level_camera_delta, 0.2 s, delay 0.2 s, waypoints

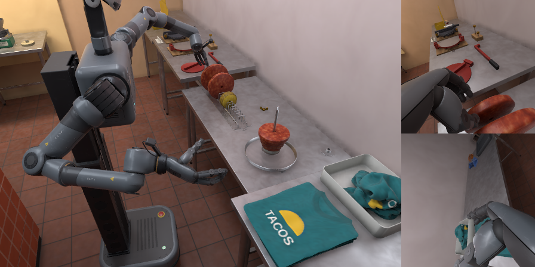R 21 575 629, 83 -8 55, 53 42 -74, 96, tips 17 -13 122, 29 106 123, 6 107 125, -18 107 121. L 19 761 1756, 39 92 5, 31 -8 -95, 34, tips 17 -22 123, 26 -72 124, 6 -72 124, -15 -73 121. Base. Camera 1775, -1 61 79, 100 2 0

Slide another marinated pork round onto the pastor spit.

R500500500 L516540505500500501501t500500500i500500500m500501500r500500500 B500500500
